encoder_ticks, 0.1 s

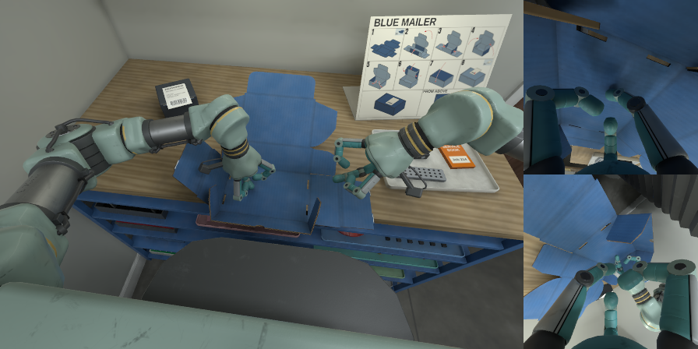R joints 71 55 -75 119 -98 73 104, 412 -123 990, -5 62 -78, -37 72 59, 10, tips 0 0 146, 17 9 108, -17 10 108. L joints 63 32 -76 110 -142 105 90, 437 82 877, 0 -18 -98, 66 74 -13, 10, tips 0 -1 146, 16 -10 108, -17 -10 108. Torso joints 407. Base. Head 7 55. Camera 95 8 1431, 57 7 -82, 13 -99 0
2853,2674,1192,3397,928,2881,3231,10,0,0,146,17,9,108,-17,10,108,2766,2412,1180,3303,433,3238,3076,10,0,-1,146,16,-10,108,-17,-10,108,407,0,0,2048,2131,2673

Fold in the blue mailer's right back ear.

2815,2689,1202,3208,1043,2891,2736,10,0,0,146,17,9,108,-17,10,108,2761,2411,1177,3298,430,3234,3075,18,0,13,153,16,-9,109,-16,-10,108,406,0,0,2048,2133,2672
